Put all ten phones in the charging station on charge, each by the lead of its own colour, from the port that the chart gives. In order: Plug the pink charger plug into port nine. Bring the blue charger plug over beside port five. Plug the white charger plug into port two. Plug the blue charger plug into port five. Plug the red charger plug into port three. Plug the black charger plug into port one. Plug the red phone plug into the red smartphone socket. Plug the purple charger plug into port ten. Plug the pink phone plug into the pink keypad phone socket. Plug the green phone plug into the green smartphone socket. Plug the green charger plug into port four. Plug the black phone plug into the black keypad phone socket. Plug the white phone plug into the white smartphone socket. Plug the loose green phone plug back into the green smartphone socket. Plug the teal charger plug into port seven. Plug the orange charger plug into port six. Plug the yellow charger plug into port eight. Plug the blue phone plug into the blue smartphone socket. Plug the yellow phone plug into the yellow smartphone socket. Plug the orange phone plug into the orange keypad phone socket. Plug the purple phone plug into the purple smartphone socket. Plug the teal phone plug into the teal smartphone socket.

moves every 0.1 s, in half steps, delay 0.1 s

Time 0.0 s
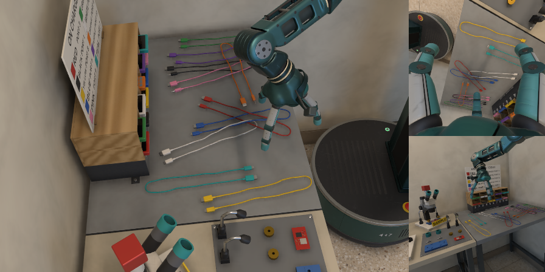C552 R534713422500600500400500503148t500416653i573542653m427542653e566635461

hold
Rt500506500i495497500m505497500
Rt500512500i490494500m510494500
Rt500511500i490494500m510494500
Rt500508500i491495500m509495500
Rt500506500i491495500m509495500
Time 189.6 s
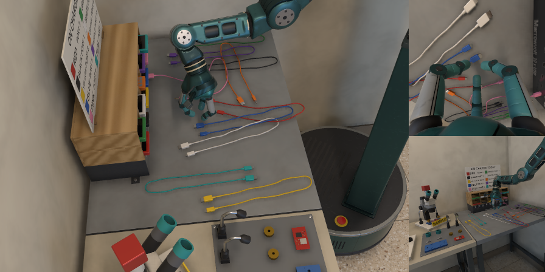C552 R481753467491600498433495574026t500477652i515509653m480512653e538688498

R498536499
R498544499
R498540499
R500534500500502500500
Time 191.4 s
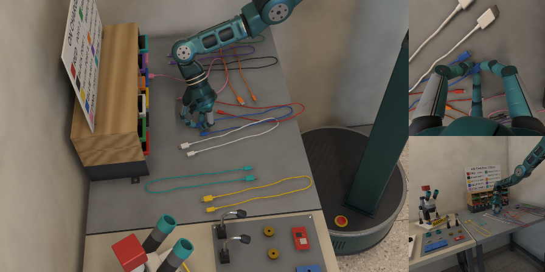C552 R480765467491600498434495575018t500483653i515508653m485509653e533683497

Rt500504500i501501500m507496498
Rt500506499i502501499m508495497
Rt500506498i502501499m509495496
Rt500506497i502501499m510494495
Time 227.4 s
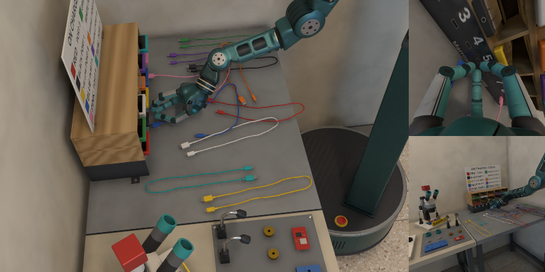C552 R450759474408539491472454584008t500488653i514508652m493504652e557702505

R528478504501500498500
R533476507501500488500
R528476510502500480500
R525478513503500476500
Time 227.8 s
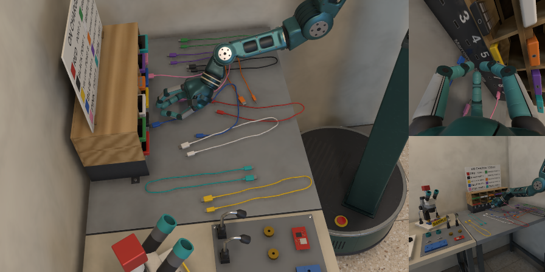C552 R456754475412546492469455584013t500485653i513508652m487507652e564705507

R523480515501500473500
R523480515502500471500
R521480512503500474500
R514486508502500484500
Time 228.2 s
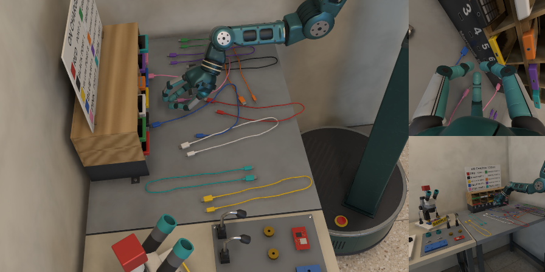C552 R461750478422563492460461583013t500485653i513508652m487507652e564705508

hold
hold
hold
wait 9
R500498500e502508501
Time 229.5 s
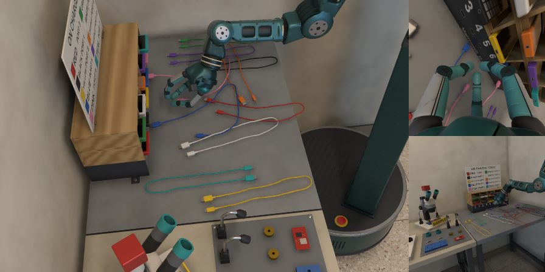C552 R462749478424564493459461583013t500485653i513508652m487507652e564705508

Re500518500
Re500526500
R500498500e500530500
Re498534499
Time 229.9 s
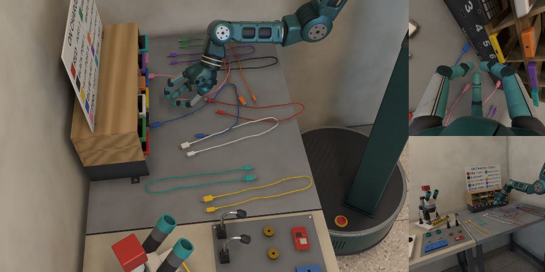C552 R462749478424564493459462583013t500485653i513508652m487507652e564710508

Re496538499
Re494538498
R500500500e494534498
Re494530498
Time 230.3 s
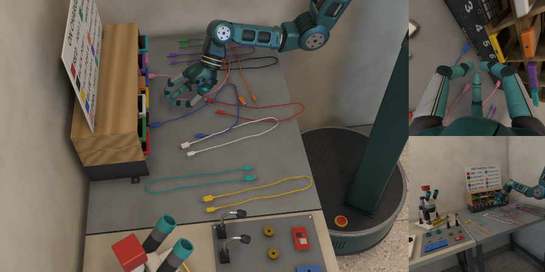C552 R462749478424564493459462583013t500485653i513508652m487507652e563718507

Re496524499
R500502500
Re498508499
hold
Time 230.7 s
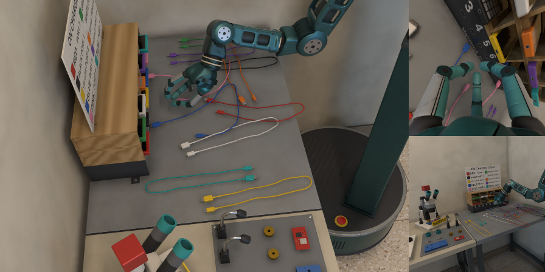C552 R462750478424564493459461583013t500485653i513508652m487507652e562721507

R500500500
hold
hold
R493508496499486504500
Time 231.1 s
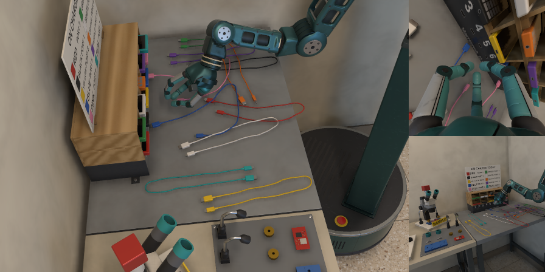C552 R462749478424564493459461583013t500485653i513508652m487507652e562722507

R485516494498474506500
R481518495498468508500
R483518493498470508500
R489510495498480506500
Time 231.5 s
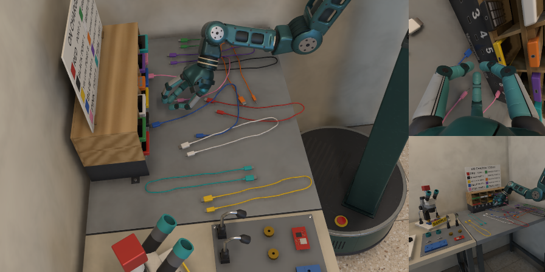C552 R458753476424560476445460574013t500485653i513508652m487508652e558720509

hold
hold
hold
Rt500496499i502501500m497502499
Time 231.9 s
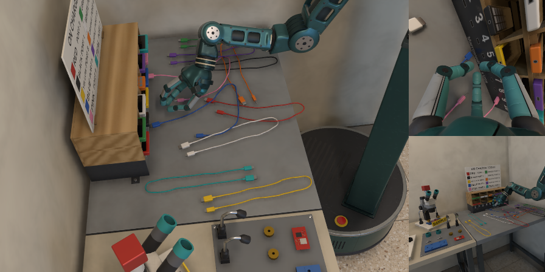C552 R458753476424559473443460572013t500485653i513508652m487508652e557719509

hold
Rt500496499i502501500
Rt500495501m496502501
Rm495503501
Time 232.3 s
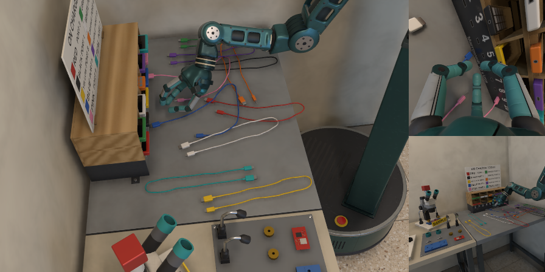C552 R458753476424559473443460572022t500479652i515509652m483510652e557719509

hold
hold
hold
hold
R486516490500502500500
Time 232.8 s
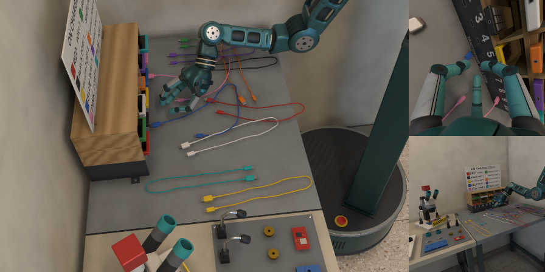C552 R458753476424559473443460572026t500477653i515509652m480512652e557719509

R471530479
R462536473501502498500
R463534475501502498500
R478526483
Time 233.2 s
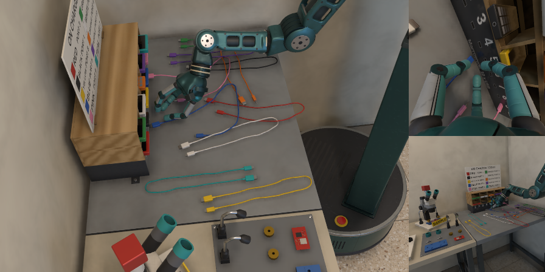C552 R452759472424560474444460573026t500477653i515509652m480512652e550716507

R490518493
R496514499
R496514499
R496512499
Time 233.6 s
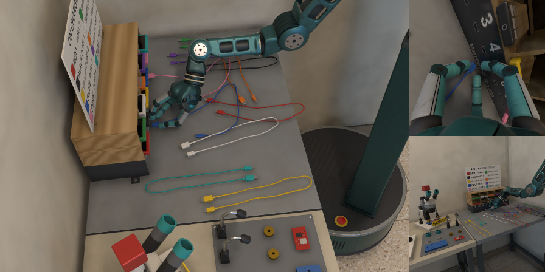C552 R449763470424560475444460573026t500477653i515509652m480512652e548714506

R498508499
hold
Rt500498499
hold
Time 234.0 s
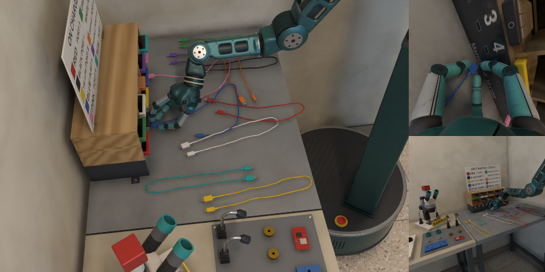C552 R449765470424560475444460573026t500478653i515509652m480512652e548714506

Rt500497500
Rt500497501
hold
Rt500497501m502499500
Rt500502501
hold
Rm502499500
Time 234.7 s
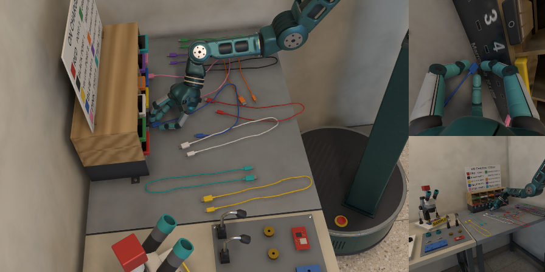C552 R449765470424560475444460573023t500479652i515509652m482511652e548714506

Rm502499500
Rt500501500m502499500
Rt500501501m502499500
Rt500501501m502499500
Rm502499500
Rt500501500m502499500
Rt500501500m502499500
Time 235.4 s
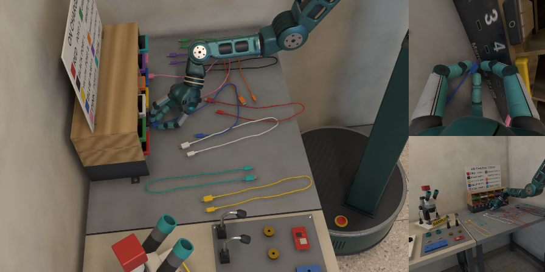C552 R449765470424560475444460573019t500481653i515509652m485508652e548714506

Rm502499500
Rt500501501m502499500
R502498501t500502501m503499500
R512498503502504494500
R525500507504506487500
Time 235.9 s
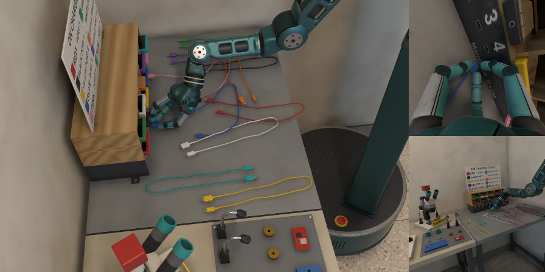C552 R449765470424560475444460573017t500482654i515509652m487508653e548714506

R531500507504506485500m503498500
R533500507505506483500m503498499
R531500509506506479500
R531500509507506475500m501499499
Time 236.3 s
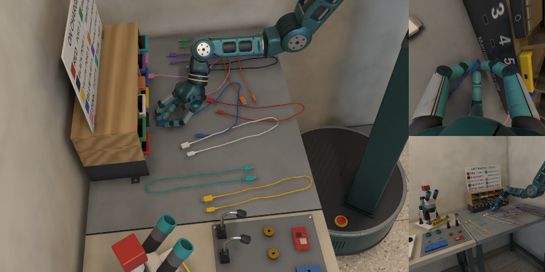C552 R457765472432571481443465574016t500482655i515509652m488507653e551716506

R529500508508506471500m500500499
R527502508508506471500
R523502507508504471500
R521502506506504473500
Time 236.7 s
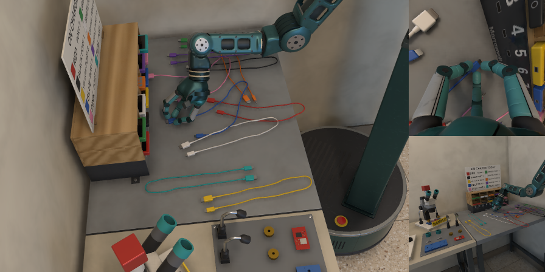C552 R463765474448584488440473575016t500483654i515509652m488507652e548714505

R521502506506504473500
R519504505505504474500
R519504505505504474500m501500500
R517504505506504473500
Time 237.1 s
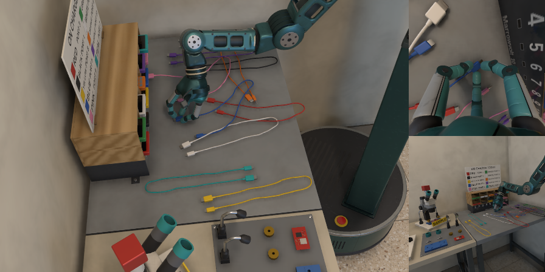C552 R467765475462592492438480576016t500483654i515509652m488507652e542710504

R510506503506502471500
R500506500504502472500m501499500
R496508499504500472500
R498508499506500473500m502499500
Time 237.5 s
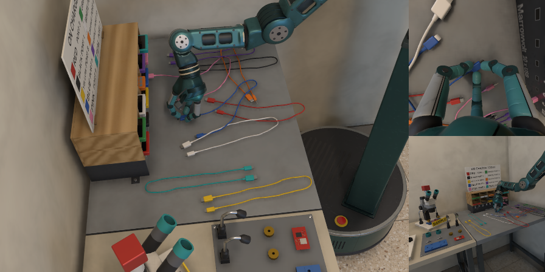C552 R469765476481598496436490576015t500483654i515509652m488507652e531699502

R500506500503500482500
hold
hold
hold
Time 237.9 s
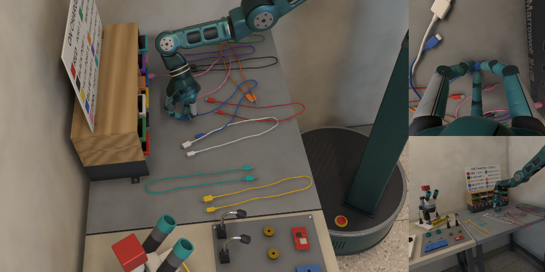C552 R468765476491600498435495576016t500482654i515509652m489507653e526692501

Rt500497499m498501500
hold
Rt500497499
Rt500495500m498501500
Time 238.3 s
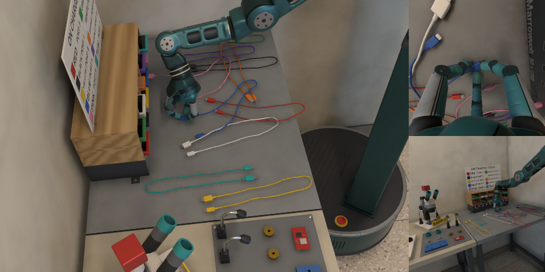C552 R468765476491600498435495576018t500479653i515509652m487507652e526692501

R502506499t500497501m498501500
Rm498501500
Rm498501500
Rm498501500
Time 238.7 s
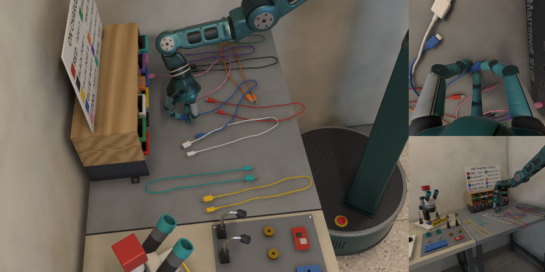C552 R469765476491600498436495576022t500476654i515509652m485508652e526692501

Rm497502500
hold
hold
hold
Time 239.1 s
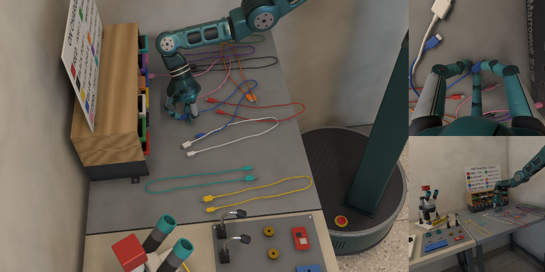C552 R469766476491600498436495576024t500477654i516509652m482510652e526692501

hold
Rt500501500
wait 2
Rt500513496m505497500
Rt500514496
Rt500507498m505497500
Rt500504499m506497500
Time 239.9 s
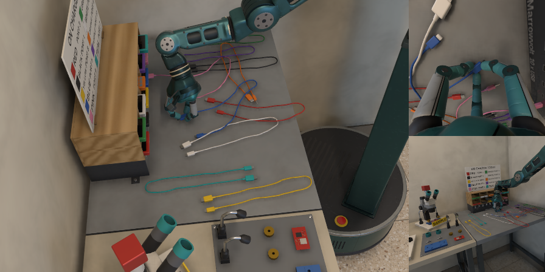C552 R469765476491600498436495576018t500485653i516509652m484509653e526692501

Rt500503498m506496499
Rt500503498m508496498
Rt500503497m510494495
hold
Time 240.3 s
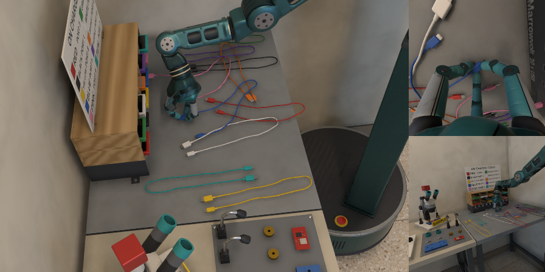C552 R469765476491600498435495576017t500483652i516509652m486508654e526692501

Rt500504497
hold
hold
R502500501
R502492501
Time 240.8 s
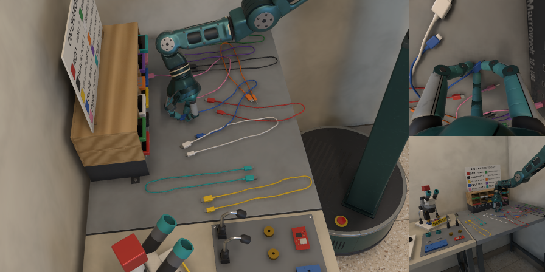C552 R469765476491600498435495576017t500483652i516509652m486508654e526692501

R501482498t500501501m502499498
R499474498t500503502m503499498
R498480499t500505501m503498497
Rt500507500m504497497
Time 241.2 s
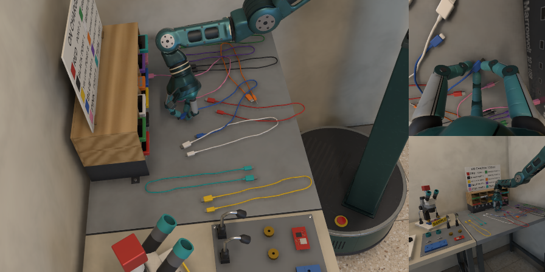C552 R469762476491600498435496576018t500482654i515509652m486508653e527694501

Rt500508498m506497497
R500500500t500508495m508495496
hold
hold
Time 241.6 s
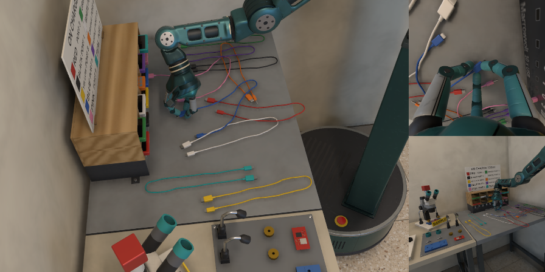C552 R469761476491600498435496576016t500485654i515509652m485508653e527694501

hold
Rt500498499i495497500m505497499
Rm506497499
Rt500498499i495497500
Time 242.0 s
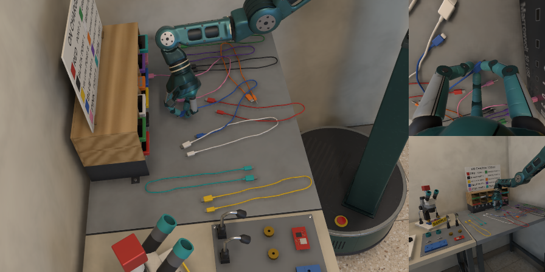C552 R469761476491600498435496576017t500483653i514508653m486508653e527694501

Rt500501499i495497500m507496498
Rt500505499i495497500m507496497
Rt500508499i495497500m507496496
hold
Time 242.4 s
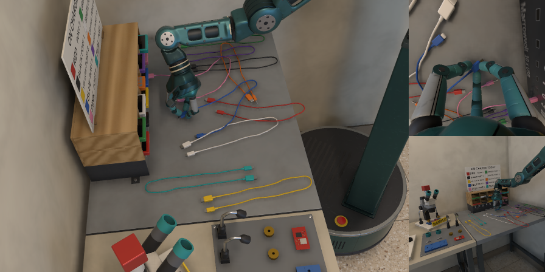C552 R469761476491600498435496576014t500481653i512507655m488507653e527694501

Rt500503499i497498498m500500499
Rt500505497i500500498m500500498
Rt500507496i501501499
Rt500509496i500500499m503498498
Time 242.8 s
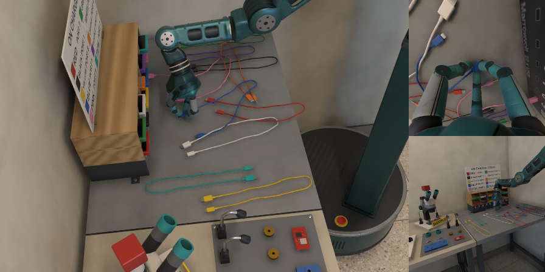C552 R469761476491600498435496576015t500483652i512507654m485509653e527694501

Ri497498497m506497497
Ri495497496m508495497
hold
hold
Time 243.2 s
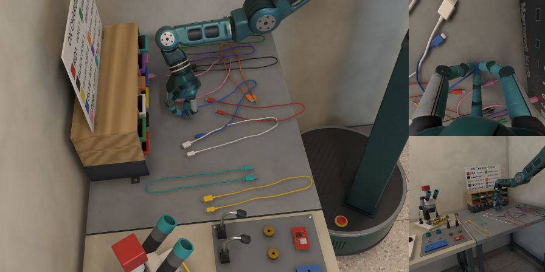C552 R469761476491600498435496576014t500485652i512507653m485509653e527694501

Rt500498501i495497499m505497499
R498490499501500502500t500497502i495497500m507496498
R498472499500500506500t500497502m508495497
R500468500498500516500t500500501i493496498m509495496
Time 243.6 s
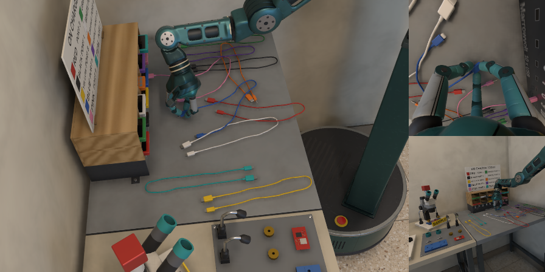C552 R468760476490599499436494576015t500482654i511506654m486508653e528696501

R502478501494500527500t500503499i492495496m509495496
R498470499494500536500t500507497m508495495
R486442498493502540500
R476420497494504538500t500504498i499499498m499501500
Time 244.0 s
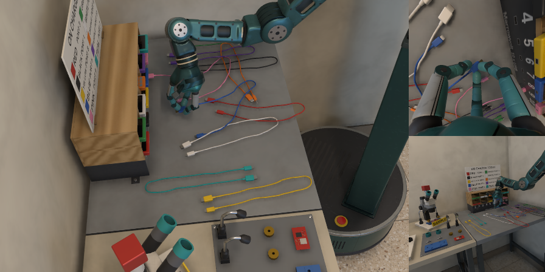C552 R467750475466594494439482577013t500481654i510506654m489507652e539707503

R468412495495504532500t500507497i501500499m498501501
R462408494497504526500t500510495i501501499
R460406493496506522500t500511494i500500498
R458410492498506516500t500509495i499499499m505497498
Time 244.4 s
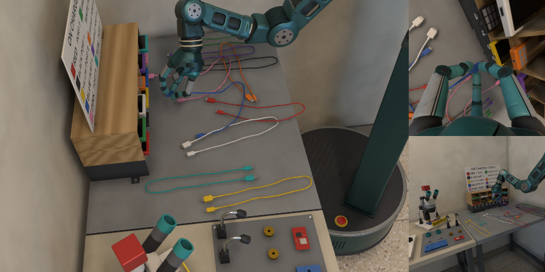C552 R460733474448585493445474579014t500485652i511506653m484509654e538706503

R456414494497504512500t500506497m509495496
R450424494499504504500
R445446495501504490500
R450472492502502484500
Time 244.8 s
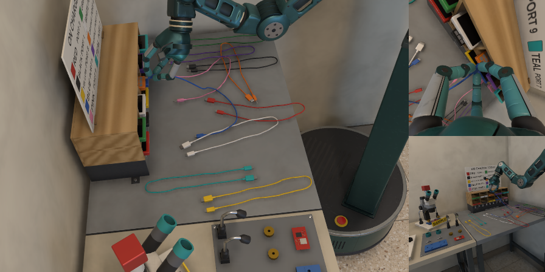C552 R448715473445584494449473582012t500488650i510506652m483510655e527694501

R460496495502502486500
R474508497503500490500
R487506501501500496500t500496503
Rt500493504i498499500
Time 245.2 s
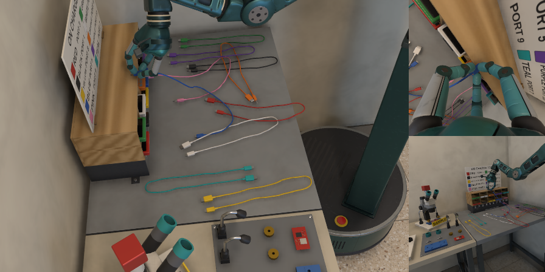C552 R443715472452588496448475582012t500487651i510506652m484510654e521684500

Rt500493504i497498500
Ri499499500
Rt500503499m506497497
Rt500509495i501501500
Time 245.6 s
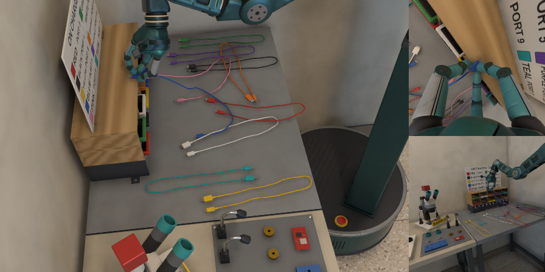C552 R442715472452587496448475582012t500478656i508505653m490506652e521685500

hold
hold
Rt500510495i501501500
Rt500513494
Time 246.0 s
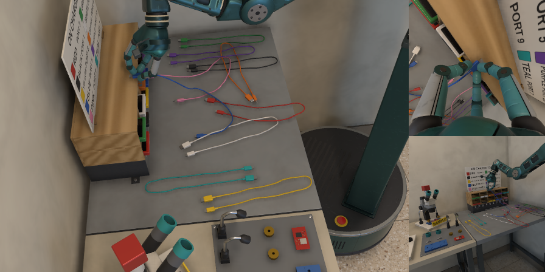C552 R442715472452587496448475582011t500481653i509505652m490506652e521685500

R503504503499500510500t500514494
R504510507496500520500i501500501
R504514507498500516500t500512495i500500501
R502516507i499499501
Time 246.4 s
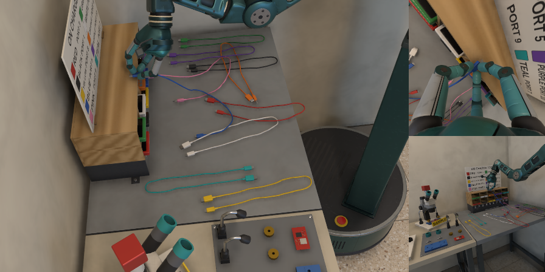C552 R443715472444582494450472582010t500484652i510506653m489506652e525691501

Rt500510497i498499501
hold
hold
hold
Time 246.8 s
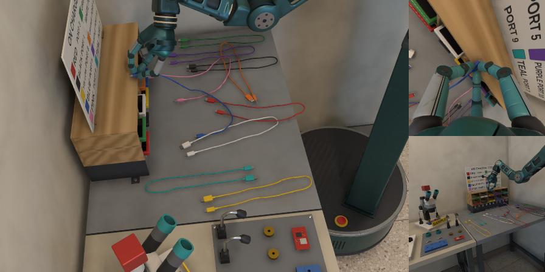C552 R443715473442581494451471582009t500485653i509505654m489506652e526692501

Rt500493500i500500499m496502500
Rt500495498i502501499
Rt500495499i503502500m496502500
Rt500495498i502501499m496502499
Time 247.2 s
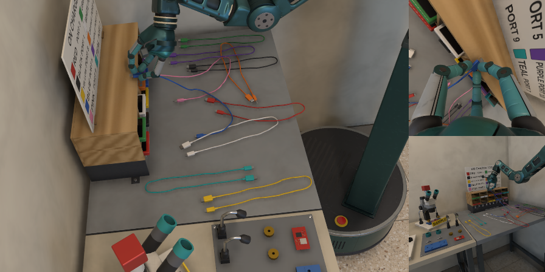C552 R443716473443582494450471582015t500479652i511506653m487507651e526692501

Rt500496500i499500499m495503500
Rt500500501i496498499m496502501
Rt500503501i494497498m498501501
Ri495497500
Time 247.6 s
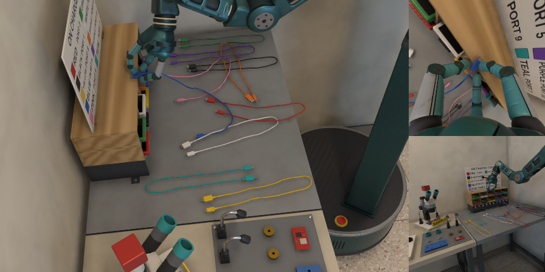C552 R443716473443582494451471582022t500476652i511507653m483510651e526692501

hold
Rt500502500i495497499
Rt500503500i494496497
Rt500504500i492496495
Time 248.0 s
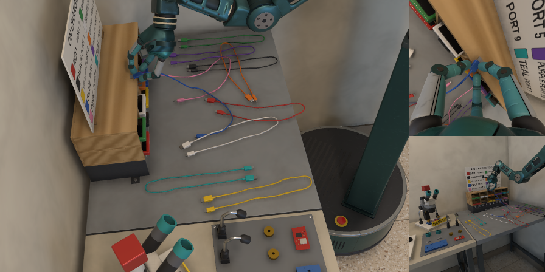C552 R443716473443582494451471582019t500479653i510506654m482510652e526692501

Rt500506501i493496496m504498501
Ri493496496
Rt500508500i494496496m504498501
Rt500511496m504497500
Rt500511495i495497497m505497500
